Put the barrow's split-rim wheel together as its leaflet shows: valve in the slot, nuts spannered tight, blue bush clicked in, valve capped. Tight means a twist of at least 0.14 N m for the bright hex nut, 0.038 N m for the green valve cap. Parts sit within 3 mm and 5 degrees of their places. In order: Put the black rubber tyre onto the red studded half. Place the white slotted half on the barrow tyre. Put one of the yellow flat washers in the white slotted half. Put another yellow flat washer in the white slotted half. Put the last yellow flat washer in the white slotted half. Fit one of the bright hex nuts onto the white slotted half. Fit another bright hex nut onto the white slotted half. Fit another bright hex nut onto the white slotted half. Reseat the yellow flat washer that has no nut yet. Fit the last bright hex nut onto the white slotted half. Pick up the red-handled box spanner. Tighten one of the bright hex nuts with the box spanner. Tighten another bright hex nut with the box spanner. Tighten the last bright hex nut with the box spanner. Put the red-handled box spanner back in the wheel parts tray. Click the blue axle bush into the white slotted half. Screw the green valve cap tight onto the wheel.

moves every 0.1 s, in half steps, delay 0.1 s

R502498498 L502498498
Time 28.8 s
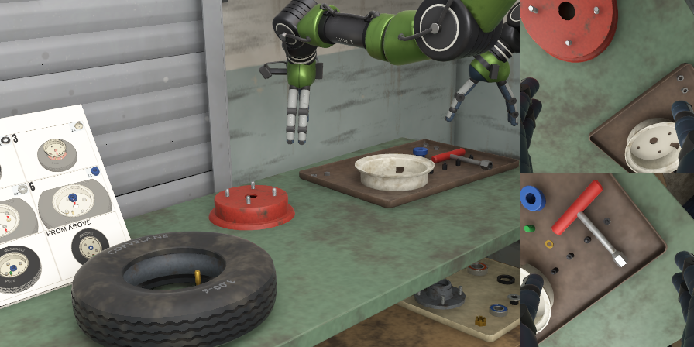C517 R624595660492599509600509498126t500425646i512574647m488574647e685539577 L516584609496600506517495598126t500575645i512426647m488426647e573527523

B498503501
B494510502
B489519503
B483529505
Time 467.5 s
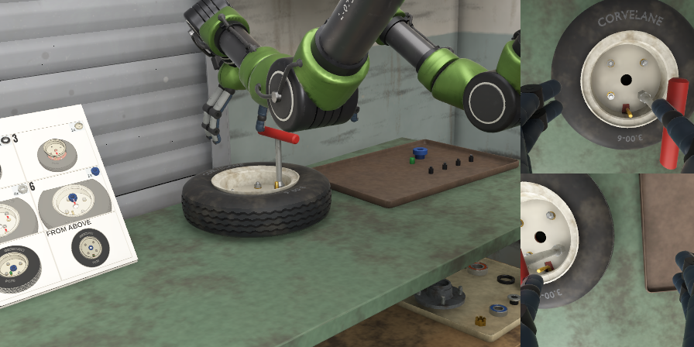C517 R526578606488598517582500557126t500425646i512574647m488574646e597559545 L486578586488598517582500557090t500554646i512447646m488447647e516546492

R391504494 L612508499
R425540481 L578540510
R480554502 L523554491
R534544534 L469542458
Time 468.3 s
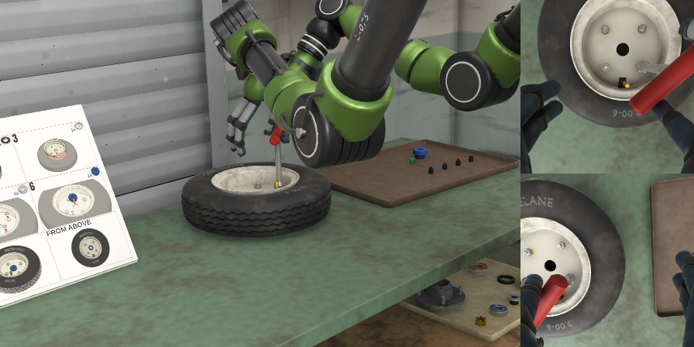C517 R517583615488598517582500557126t500425645i512574647m488574646e592553552 L494583577488598517582500557090t500554646i512447646m488447647e522555483

R561498422 L440498574
R526500401 L476496593
R503490424 L501488571
R499474474 L506472519
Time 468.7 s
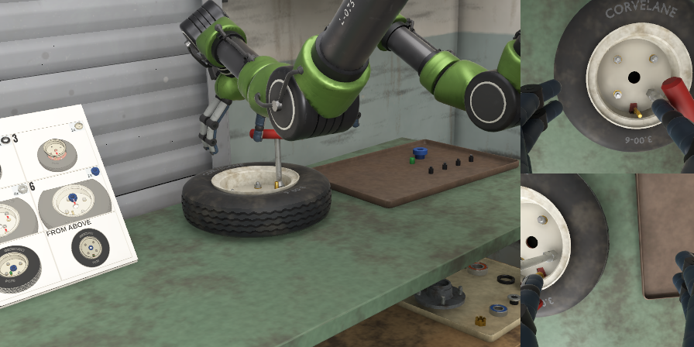C517 R529583606488598517582500557126t500425646i512574647m488574646e600561543 L483583587488598517582500557090t500554646i512447646m488447647e515546492

R482458532 L521458463
R452452571 L550452424
R413458565 L588462431
R385474528 L618478467
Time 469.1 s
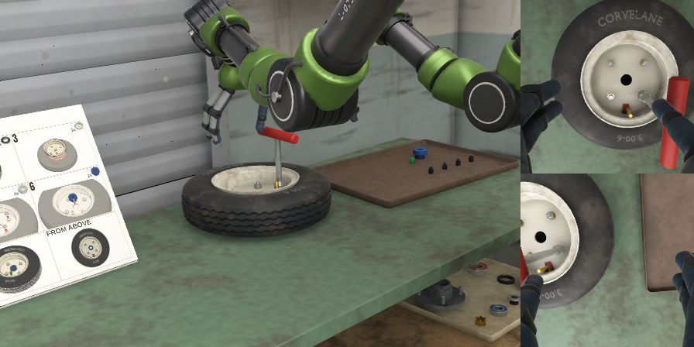C517 R526578606488598517582500557126t500425646i512574647m488574646e597559545 L486578586488598517582500557090t500554646i512447646m488447647e516546492

R392504494 L612506499
R426540481 L578540510
R480554502 L523554491
R532542534 L469542458
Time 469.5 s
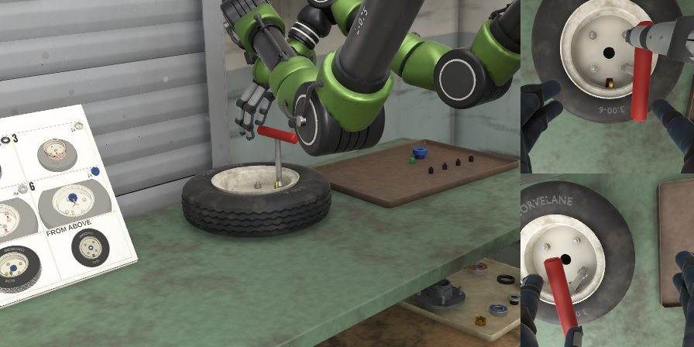C517 R510577610489598517582500557126t500425646i512574647m488574646e587551551 L502577583487598517582500557090t500554646i512447646m488447647e525553488

R571520546 L430522447
R596506531 L404506463
R601500493 L402500500
R590500453 L411496541
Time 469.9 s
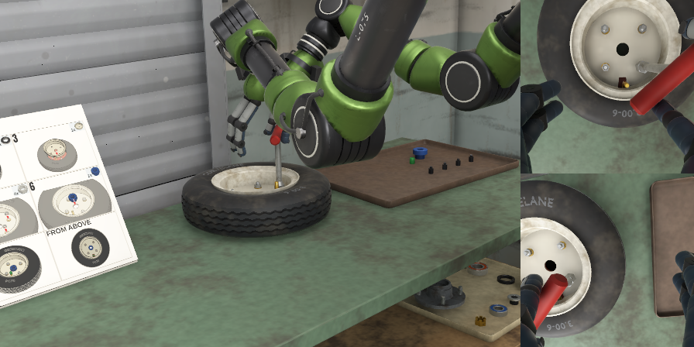C517 R517583615488598517582500557126t500425645i512574647m488574646e592553552 L494583577488598517582500557090t500554646i512447646m488447647e523555483

R561500422 L440496574
R526500401 L476496593
R504490423 L499488572
R499474474 L506472519
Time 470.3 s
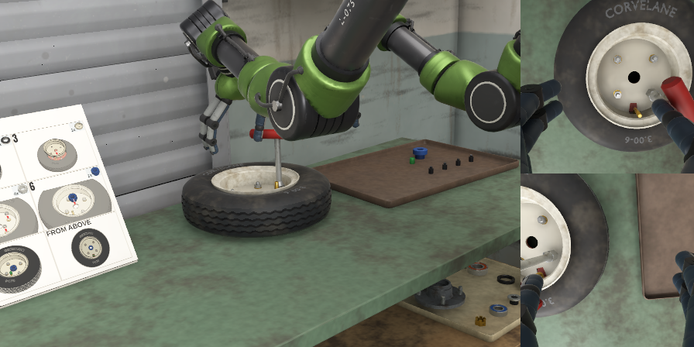C517 R529583606488598517582500557126t500425646i512574647m488574646e600561543 L483583587488598517582500557090t500554646i512447646m488447647e515546492

R482458532 L519460463
R452452571 L550454424
R413458565 L588462431
R385474528 L618476467
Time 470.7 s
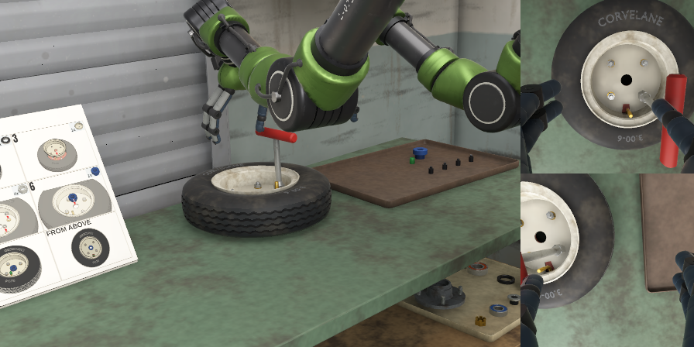C517 R526578606488598517582500557126t500425646i512574647m488574646e597559545 L486578586488598517582500557090t500554646i512447646m488447647e516546492

R391504494 L612506499
R425540483 L578540510
R480554502 L523554491
R534542534 L471542459
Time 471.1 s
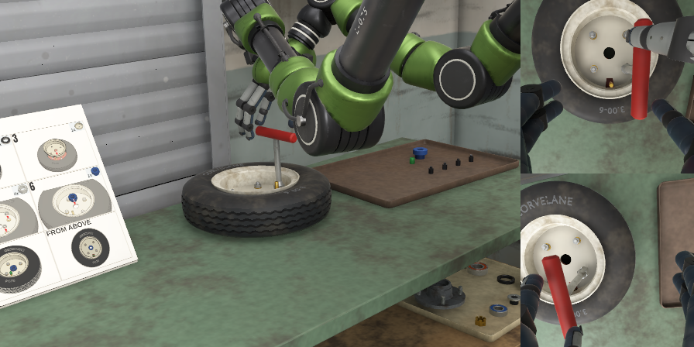C517 R510577610489598517582500557126t500425646i512574647m488574646e587551551 L502577583487598517582500557090t500554646i512447646m488447647e525553488

R573522544 L430520447
R596506531 L404506463
R601500493 L402500500
R590500453 L412498541
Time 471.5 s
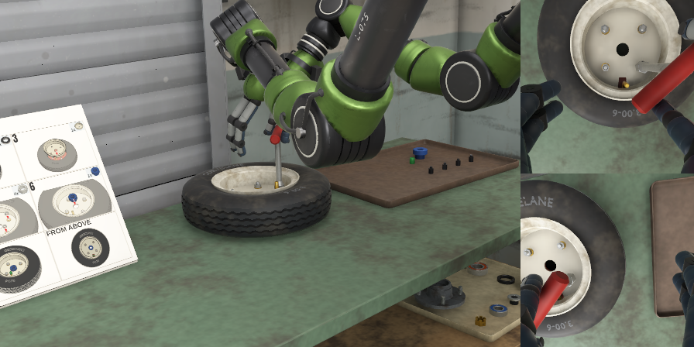C517 R517583615488598517582500557126t500425645i512574647m488574646e592553551 L494583577488598517582500557090t500554646i512447646m488447647e522555483

R561500422 L440496574
R526500401 L476496593
R503490424 L499488572
R499474474 L506472519
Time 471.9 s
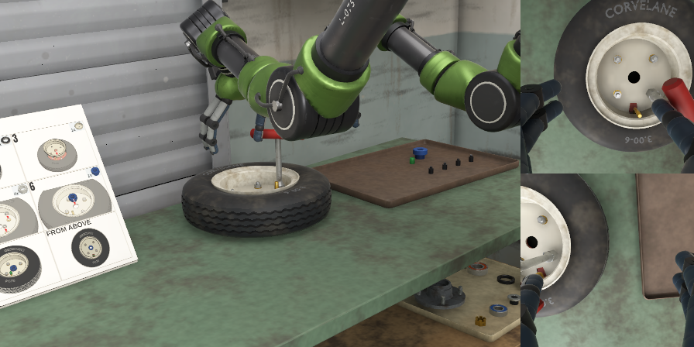C517 R529583606488598517582500557126t500425646i512574647m488574646e600561543 L483583587488598517582500557090t500554646i512447646m488447647e515546492

R482458532 L519460463
R452452571 L550452424
R437456572 L563460421
R451470551 L552474444
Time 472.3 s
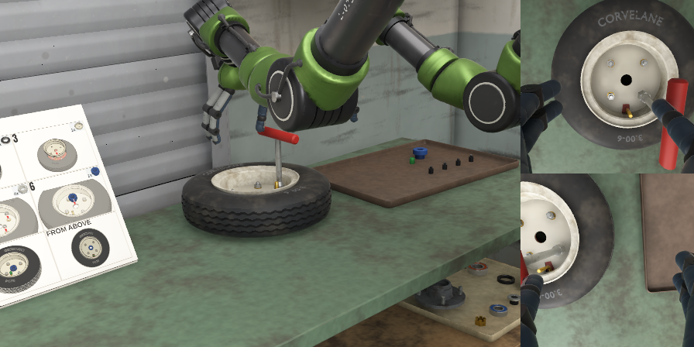C517 R526578606488598517582500557126t500425646i512574647m488574646e597559545 L486578586488598517582500557090t500554646i512447646m488447647e516546492

hold
hold
hold
hold
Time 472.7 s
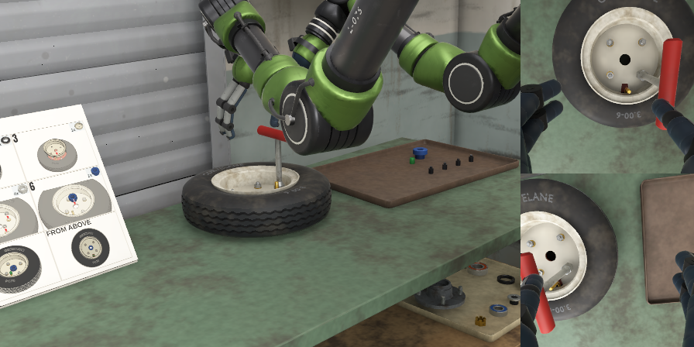C517 R520575613488598517582500557126t500425646i512574647m488574646e592553552 L492575580488598517582500557090t500554646i512447646m488447647e520552487

R457500482 L546500513
R418508468 L583506526
R418532468 L583532526
R454552483 L549554508
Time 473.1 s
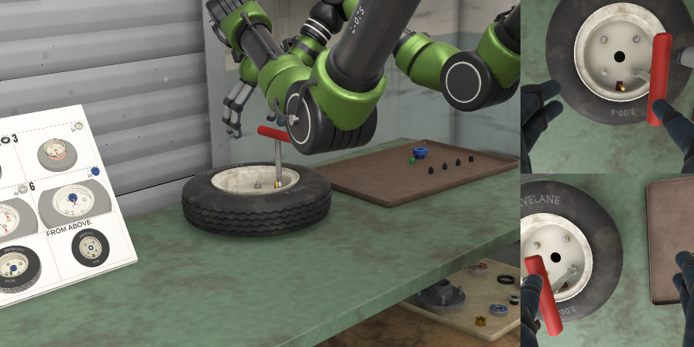C517 R515575611488598517582500557126t500425646i512574647m488574646e589552551 L497575581488598517582500557090t500554646i512447646m488447647e522552488

R508550517 L495550477
R548532543 L455532450
R577512545 L424510450
R593502524 L410502472
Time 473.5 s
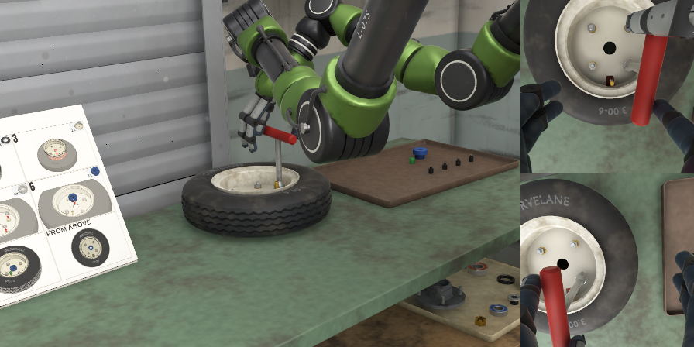C517 R511582612488598517582500557126t500425645i512574647m488574646e588552551 L500582580488598517582500557090t500554646i512447646m488447647e525555485

R593498487 L410498509
R583498458 L419498535
R557498458 L444498536
hold
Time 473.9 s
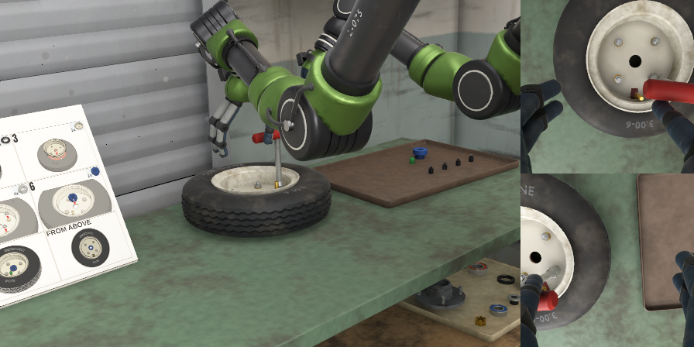C517 R525583613488598517582500557126t500425645i512574647m488574646e597557549 L486583579488598517582500557090t500554646i512447646m488447647e518552486

hold
hold
hold
hold
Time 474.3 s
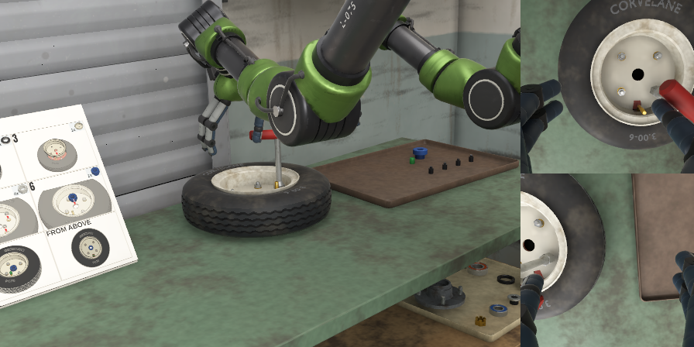C517 R529583610488598517582500557126t500425646i512574647m488574646e599560546 L483583582488598517582500557090t500554646i512447646m488447647e516549489

R504498471 L497498527
R507500447 L496498550
R507500445 L496496550t500500499
Rt500498499
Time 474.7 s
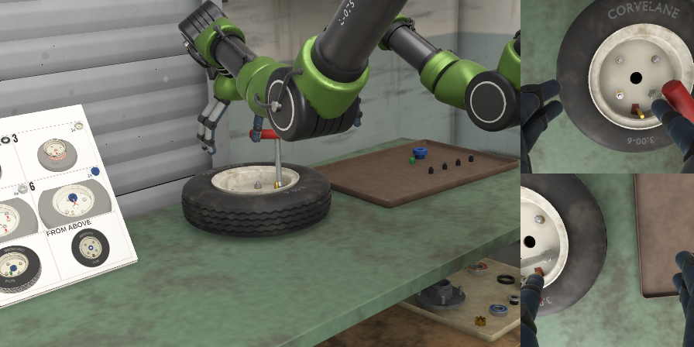C517 R530583607488598517582500557126t500426646i512574647m488574646e600561544 L482583585488598517582500557090t500554646i512447646m488447647e515546491

hold
Rt500496498 Lt500503500
Rt500495498 Lt500504500
Lt500505500
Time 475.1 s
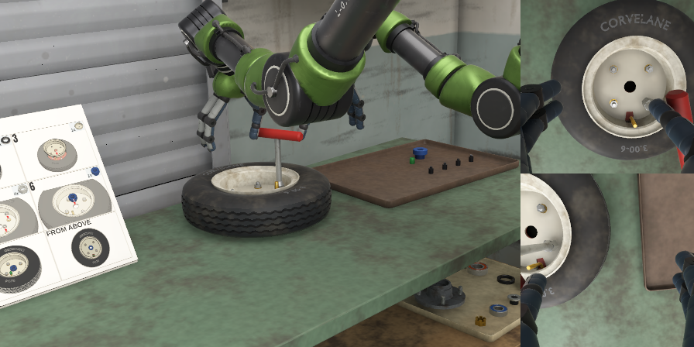C517 R530583603488598517582500557126t500428647i512574647m488574646e601563541 L482583589488598517582501557087t500551645i512447646m488447647e514543494

R496496491t500494498 L505498505
R492496479 L510498516
R490496473t500494497 L512498520t500505499
Rt500493497
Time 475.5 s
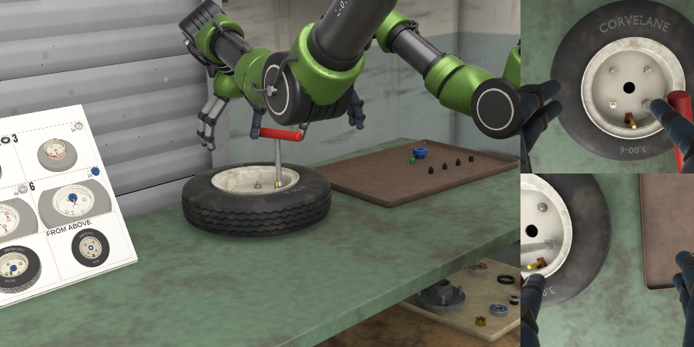C517 R530583602489598517582500557126t500427647i512574647m488574646e601563541 L482583590488598517582501557088t500552646i512447646m488447647e514543495

R495498485t500493496 L506498507t500506499
Rt500492496
Rt500492496
Rt500491496 Lt500507500
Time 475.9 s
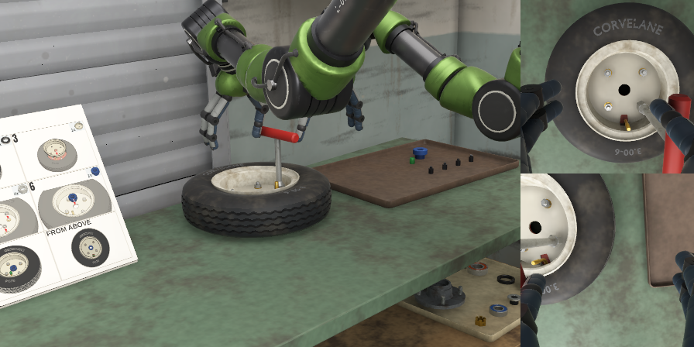C517 R529583600489598517582500557126t500427646i512574647m488574646e601563539 L483583592488598517582500557088t500552645i512447646m488447647e514541496

Rt500494497i500498500m500497500 Lt500508500i500499500m500499500
R500476502t500499500m500497501 L500478492t500517499i500491500m500491500
R504450511500498502500t500512503i500490503m500489503 L496452480t500527496i500483500m500482499
R503444514512474508500t500527505i500479505m500479505 L493452446505494503500t500532494i500481500m500481500
